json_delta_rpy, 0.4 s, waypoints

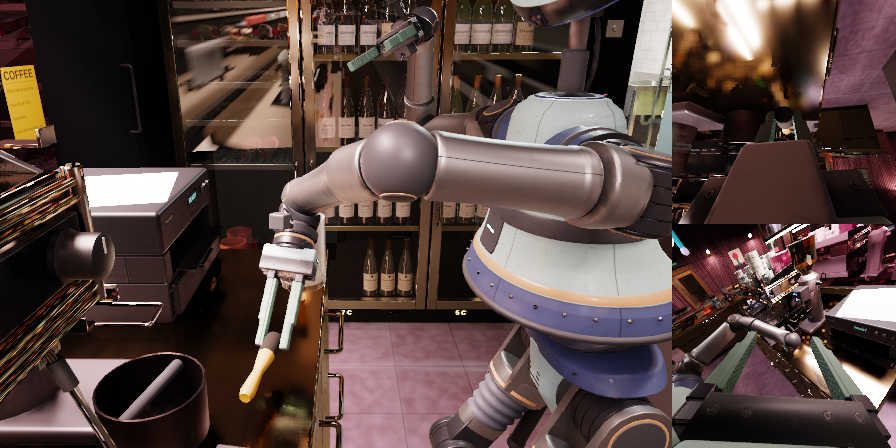R 337 -180 1330, 54 80 -25, 68 -60 -42, 80. L 502 181 954, 18 67 -72, -98 19 -7, 24. Camera 419 807 1361, -1 -94 -35, -100 2 -1

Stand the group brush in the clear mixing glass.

{"right": {"position": {"x": -0.3, "y": 0.3, "z": 0.1}}, "left": {"position": {"x": 2.3, "y": -27.8, "z": 71.8}, "rotation": {"roll": -13.5, "pitch": -21.6, "yaw": -0.9}, "grip": 0.02}}
